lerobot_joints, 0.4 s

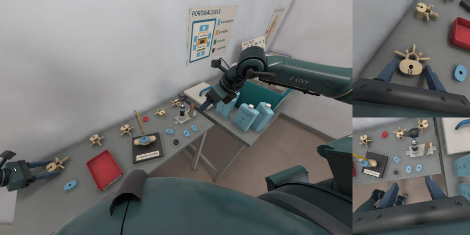R joints 90 74 -83 128 -97 74 29, 425 -253 255, 38 19 -91, 44 -90 -1, 66. L joints 12 60 -18 67 107 -62 99, 467 460 20, 41 -53 -74, -80 -60 -1, 66. Torso joints 394. Base. Camera 106 -23 563, 67 -20 -72, -29 -96 0
{"right_j1.pos": 90.3, "right_j2.pos": 74.0, "right_j3.pos": -83.0, "right_j4.pos": 127.7, "right_j5.pos": -97.1, "right_j6.pos": 73.7, "right_j7.pos": 29.3, "right_grip.pos": 60, "left_j1.pos": 12.2, "left_j2.pos": 60.1, "left_j3.pos": -18.1, "left_j4.pos": 67.2, "left_j5.pos": 106.6, "left_j6.pos": -61.9, "left_j7.pos": 99.3, "left_grip.pos": 60, "t1.pos": 394.4, "forward.pos": 0.0, "left.pos": 0.0, "turn_left.pos": 0.0}

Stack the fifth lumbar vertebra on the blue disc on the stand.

{"right_j1.pos": 90.3, "right_j2.pos": 73.9, "right_j3.pos": -83.0, "right_j4.pos": 127.7, "right_j5.pos": -97.1, "right_j6.pos": 73.7, "right_j7.pos": 29.3, "right_grip.pos": 60, "left_j1.pos": 12.2, "left_j2.pos": 60.1, "left_j3.pos": -18.1, "left_j4.pos": 67.3, "left_j5.pos": 106.6, "left_j6.pos": -61.9, "left_j7.pos": 99.3, "left_grip.pos": 44, "t1.pos": 394.4, "forward.pos": -0.2, "left.pos": 0.2, "turn_left.pos": 0.0}
